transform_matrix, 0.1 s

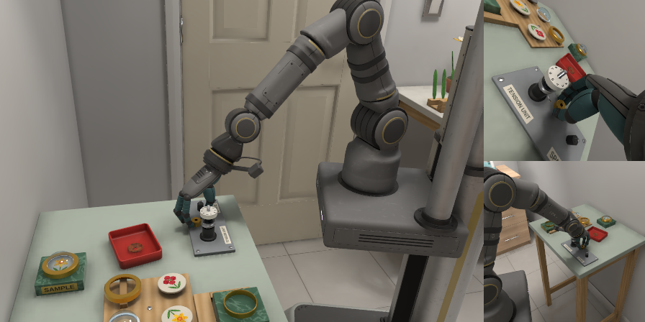R 450 246 843, 0 0 -100, 83 56 0, 17, tips 13 25 104, 18 54 105, 4 55 105. Base. Camera 314 1001 1368, 6 -89 -45, -100 -8 4
matrix: -0.564 0.825 0.002 0.450 0.825 0.564 -0.002 0.246 -0.003 0.001 -1.000 0.843; gripper: 0.017; thumb: 0.013 0.025 0.104; index: 0.018 0.054 0.105; middle: 0.004 0.055 0.105
base: 0.000 0.000 0.000

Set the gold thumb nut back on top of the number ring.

matrix: -0.565 0.825 0.002 0.449 0.825 0.565 -0.002 0.246 -0.003 0.001 -1.000 0.846; gripper: 0.001; thumb: 0.013 0.029 0.104; index: 0.018 0.052 0.104; middle: 0.004 0.053 0.105
